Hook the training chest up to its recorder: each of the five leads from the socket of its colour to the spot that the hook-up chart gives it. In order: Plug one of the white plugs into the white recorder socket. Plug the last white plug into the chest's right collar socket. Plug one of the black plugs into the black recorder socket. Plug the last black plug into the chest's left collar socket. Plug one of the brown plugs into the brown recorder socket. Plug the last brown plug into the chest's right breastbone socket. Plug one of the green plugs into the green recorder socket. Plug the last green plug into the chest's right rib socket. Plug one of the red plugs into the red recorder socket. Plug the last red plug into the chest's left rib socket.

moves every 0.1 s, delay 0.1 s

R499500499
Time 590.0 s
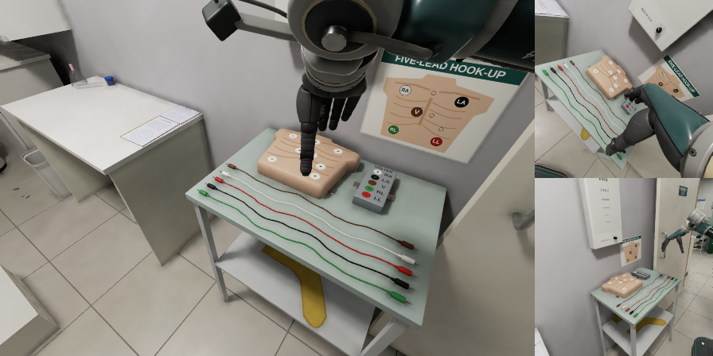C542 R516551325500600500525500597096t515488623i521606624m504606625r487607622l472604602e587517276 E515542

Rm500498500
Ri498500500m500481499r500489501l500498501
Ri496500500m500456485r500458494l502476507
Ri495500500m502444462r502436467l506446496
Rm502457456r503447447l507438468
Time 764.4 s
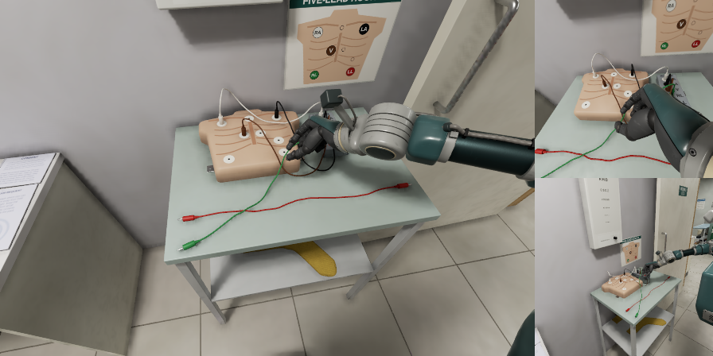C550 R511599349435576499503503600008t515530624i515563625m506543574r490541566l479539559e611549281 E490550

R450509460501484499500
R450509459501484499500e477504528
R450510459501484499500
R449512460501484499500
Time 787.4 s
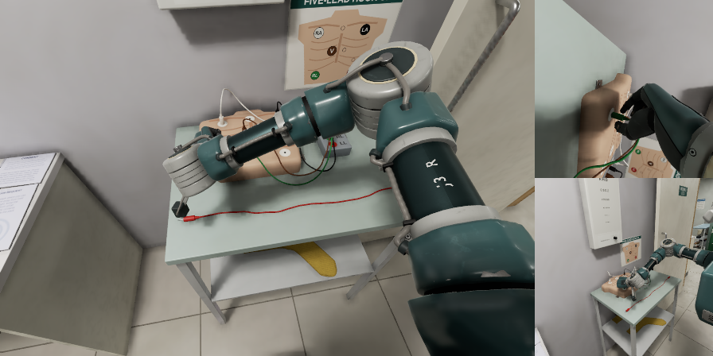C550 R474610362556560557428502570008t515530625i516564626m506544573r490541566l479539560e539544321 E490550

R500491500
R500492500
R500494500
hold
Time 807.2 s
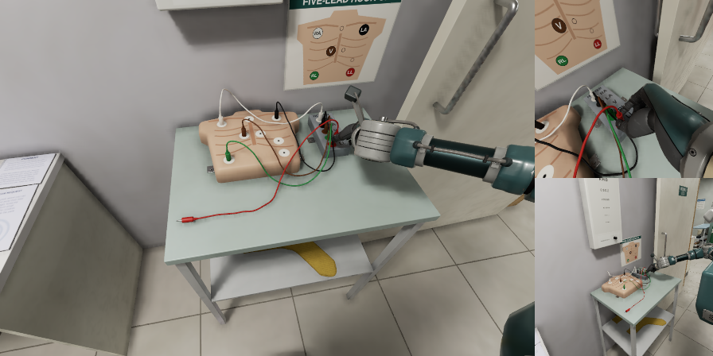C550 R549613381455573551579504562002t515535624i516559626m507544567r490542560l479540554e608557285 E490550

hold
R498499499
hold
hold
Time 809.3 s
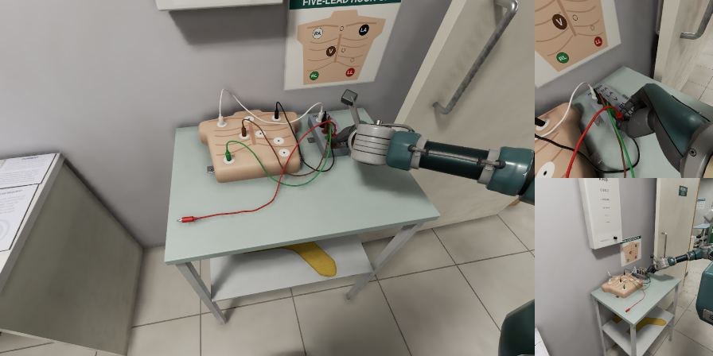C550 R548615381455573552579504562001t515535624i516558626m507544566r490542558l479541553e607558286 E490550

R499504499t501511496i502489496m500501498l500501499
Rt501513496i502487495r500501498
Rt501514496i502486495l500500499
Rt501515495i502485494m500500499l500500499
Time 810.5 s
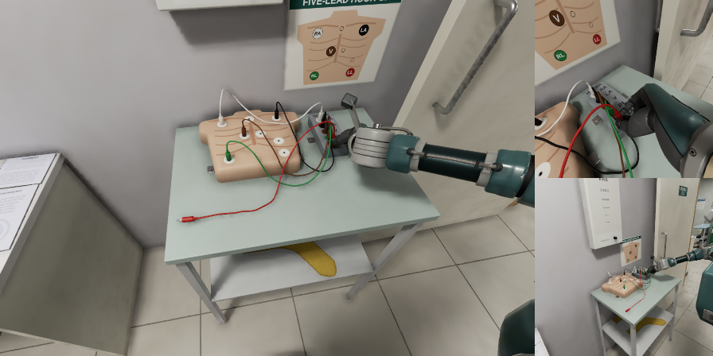C549 R548617381455573552579504562000t516536624i516557625m507545563r490543556l478542551e607559286 E490550

hold
hold
hold
hold
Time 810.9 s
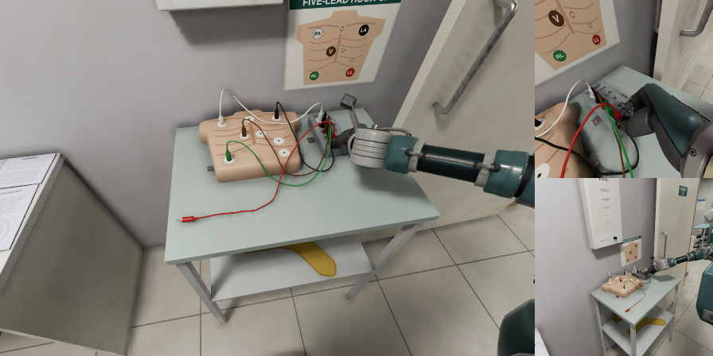C549 R548617381456573553579503561000t516536624i516557625m507545563r490543556l478542551e607559287 E490550

hold
R499501499t500514495i502487495m500500501r500500501l500500501
R499498499t500506498i501495498m499500503r500498503e501494500
R499498499t499497500i500503500m499497507r500498505l501499504e501494500
Rt499494500i499506500m499499510r500498508l501498505e500499500
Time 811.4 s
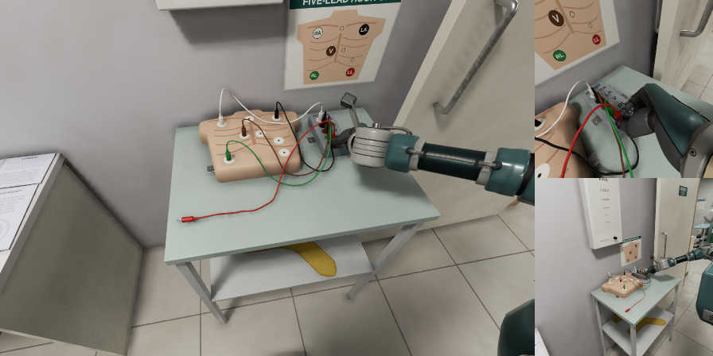C550 R548616381456573552579504561001t516536624i516558625m506545565r490542558l478542552e607558287 E490550

Rt499494500i499506500m500499507r500499507
Rm500501505
Rt500499500m500500502l500500502
Rr500500501
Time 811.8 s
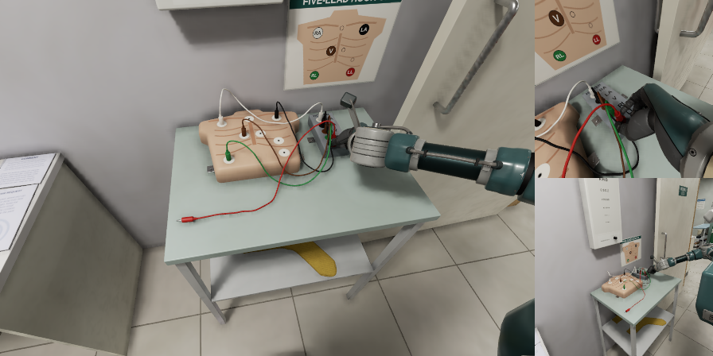C550 R548616380456573552579504561009t515530624i515564625m506544574r490540565l478540557e607558287 E490550

Ri500499500l500500502
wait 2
R498497500
R497495500l501499501
R497494501
R497494501
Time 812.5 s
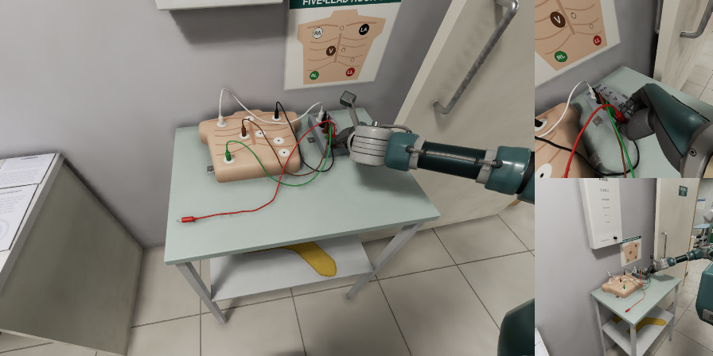C550 R548616381456573552579504561008t515530624i515563625m506543574r490540566l478540559e607557287 E490550

R498496500
hold
hold
Rt500502500i500499500
Rt500504500i500497500
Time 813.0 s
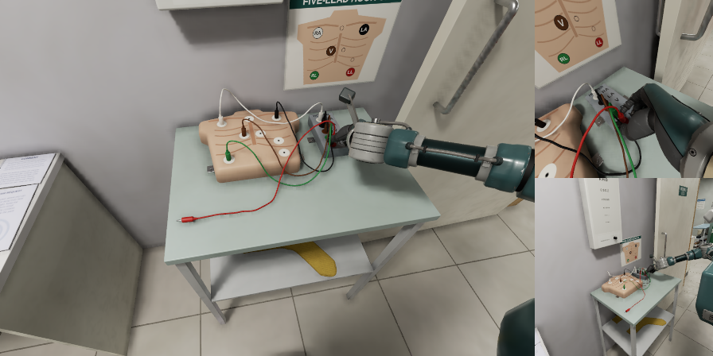C550 R547614381456573552579504561008t515530624i515563625m506543574r490540566l479539560e607557287 E490550

Rt500504500
Rt500504500i500497500
Rt500504500i501496500
Rt500504500i500500501
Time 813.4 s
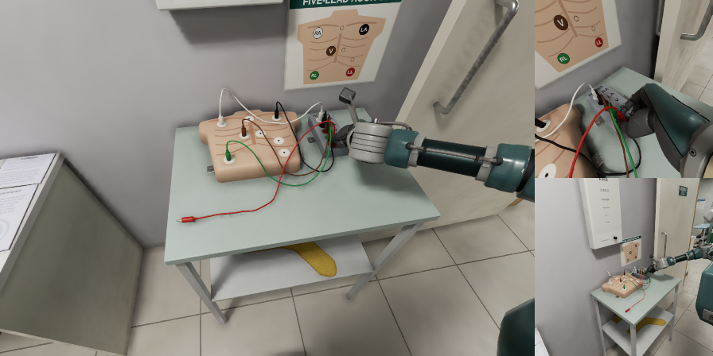C550 R547614381456573552579504561003t515534624i515561625m506543574r490540566l479539560e607557287 E490550

Rt500505498i501495498
Rt502518493i503482493m500500497r500501498l500500498
Rt503529486i505470485r500500497
Rt504531484i506469483m500500497l501500497
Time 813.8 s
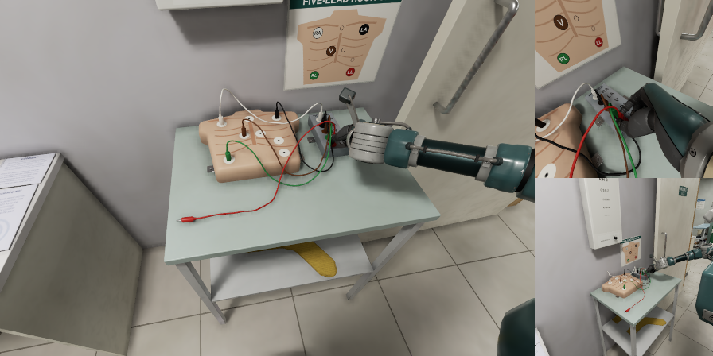C550 R547614381456573552579504561000t515537624i516559625m506544573r490540565l479539559e607557287 E490550

Rt504531484i506469483m500500497r500500497
Rt504530485m500500497r500500497l501501497
Rm500500497r500500497
Rm500500497r500500497l500500498
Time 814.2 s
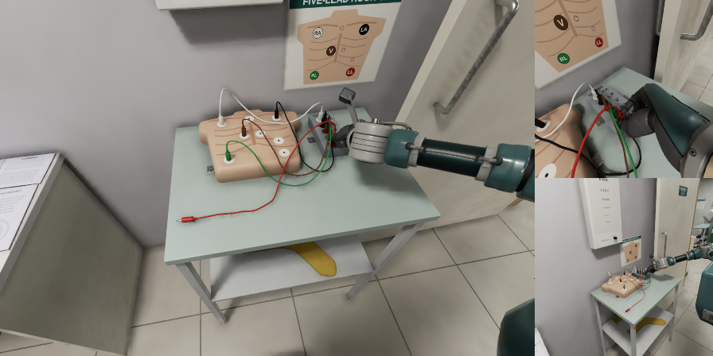C550 R547614381456573552579504561000t515538623i516559625m506544569r490540562l479540555e607557287 E490550

Rm500500497r500500497l500500498
hold
Rm500500497r500501498l500501498
hold
hold
Rt505530485m500501498r499501499l500501499
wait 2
R499501498r500501499l500501499
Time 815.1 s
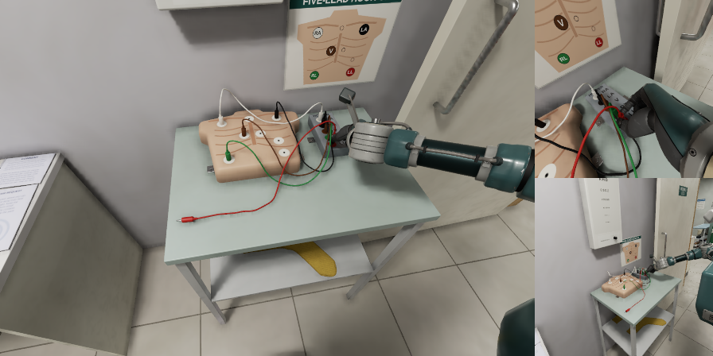C550 R547614381456573552579504561000t515538623i516559625m506545563r490541557l478541551e607557287 E490550

R500502497500499500500
R500505497500498500500
R500507497500496500500
R500508498499493500500
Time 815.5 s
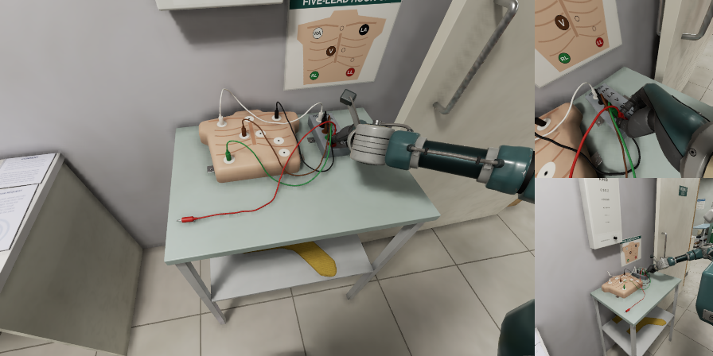C550 R547615381455573552578503563000t516538623i516559625m506545563r490542556l478542551e607557287 E490550

R501510498499490500500
R501511498499487500500t503532484i506469484r500501499
R501511498499485500500
R501511498498485499500
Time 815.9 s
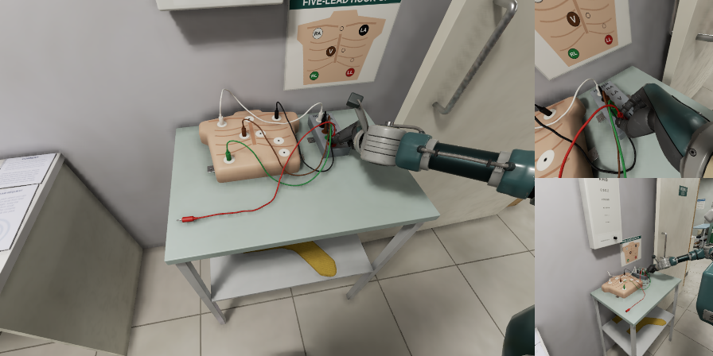C549 R548616382447572545567503574000t517537624i516558625m506545563r490542556l478542551e609557284 E490550

R500511499498485499500
R500508499499487500500
R500507498499489500500
R499507498499493499500
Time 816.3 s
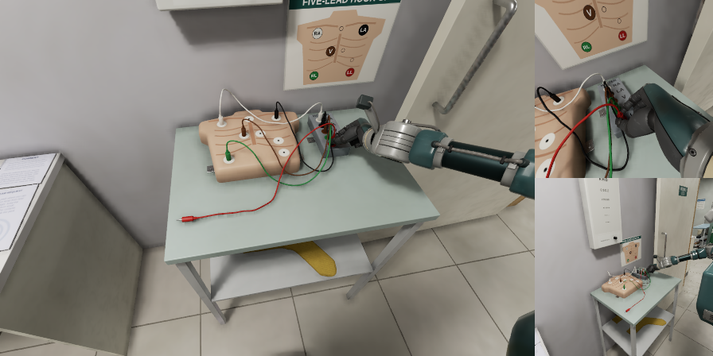C549 R548617382440572534552503586000t517537624i517559625m506545563r490543556l478542551e611556282 E490550

R498507498499496499500
R498507497
hold
hold
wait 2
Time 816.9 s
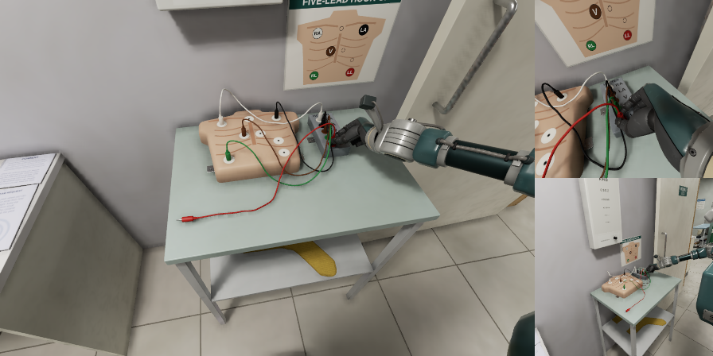C549 R548617382439573531547503588000t518537624i517558625m506545563r490543556l478542551e611556281 E490550

R499501498
R499496499e500494501
R499496499
Rt503532484
Rt502523490i504476490m500500502r500499502l500499501
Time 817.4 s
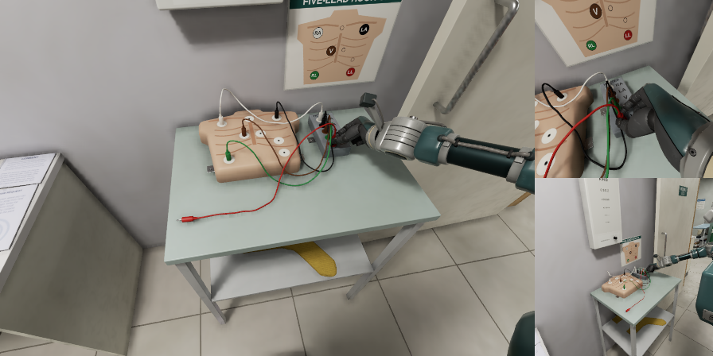C550 R548616381439573530547504588000t516537624i516559625m506545563r490543556l478542551e611554281 E490550

R499499499t501507497i501492497m500499507r500499504l501498505
Rt500494500i499503500m500499506r500498508l501498506
Rt500493501i500505500m500499508r500499505l501498507
Rt500493501i499505500
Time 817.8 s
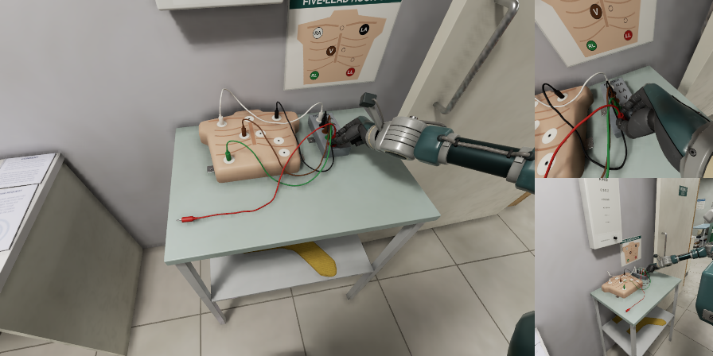C550 R548616381439573530547503588001t515536623i516560625m506544568r490541560l479540555e611554281 E490550

Rm500500505r500500502
Rt500499500i499500500l500500502
Rr500500502l500500501
R500498499r500500502
R501493498
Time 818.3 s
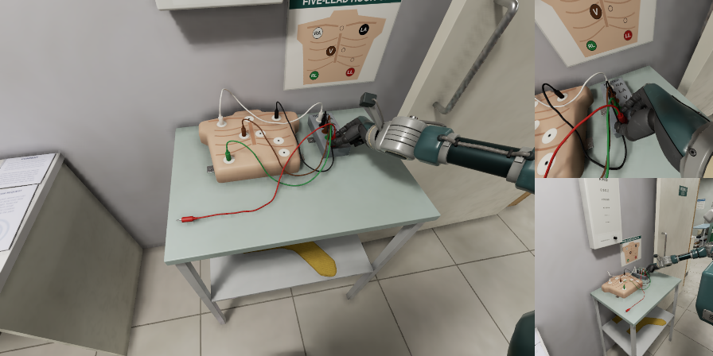C550 R548616381439573530547504588009t515530624i515564625m507544574r490541564l479539560e611554281 E490550

R504487496
R507476494
R509466491
R501457484500498500500
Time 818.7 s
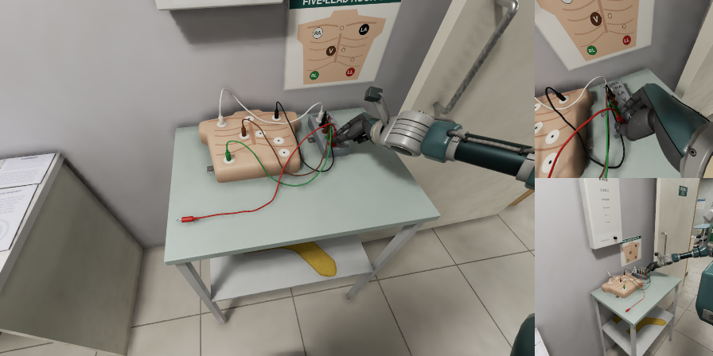C550 R550611380439573530547504588009t515530624i515563625m507544575r490541566l479539560e613553278 E490550

R489456477500495499500
R470470472500493499500
R455488471500491498500
R447502471500490498500e494497512
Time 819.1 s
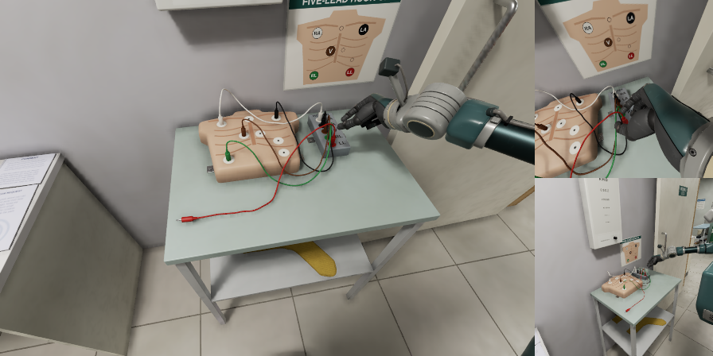C550 R545594372438574526542503591009t515530624i515563625m507544575r490541566l479539560e616550272 E490550

R446506471500490499500e492497516
R446508471501490499500e491497518
R446509471500489499500
R446508471500489498500
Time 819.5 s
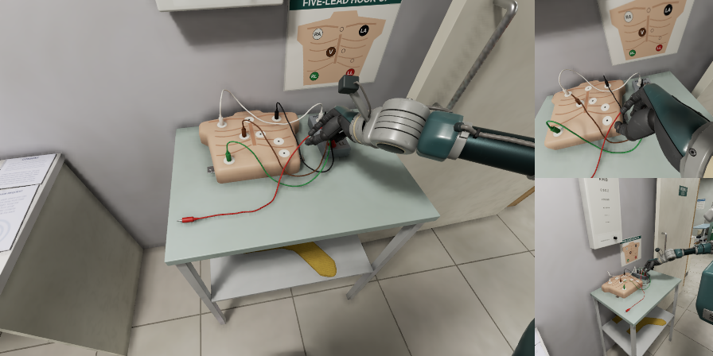C550 R523597360436575518529502596009t515530624i515563625m507544575r490541566l479539560e613549278 E490550

R446509471500490499500
R446509471501490499500e477502530
R446509471500490499500e473502532
R446508472500490498500e470503533
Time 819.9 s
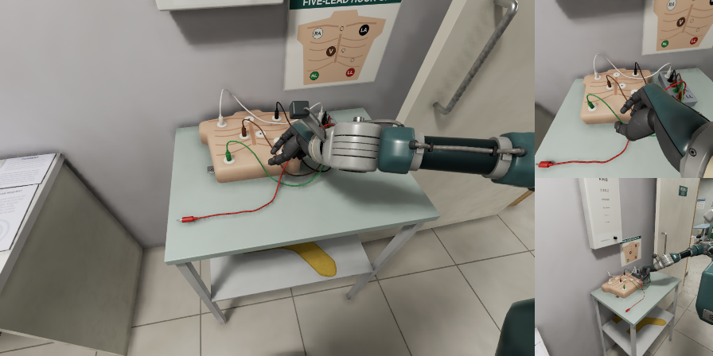C550 R501600348436576508514501599009t515530624i515563625m507544575r490541566l479539560e604550291 E490550

R447509472500490498500e465505533
R447511472501490499500e462506532
R447514471501490499500
R449520472500491499500
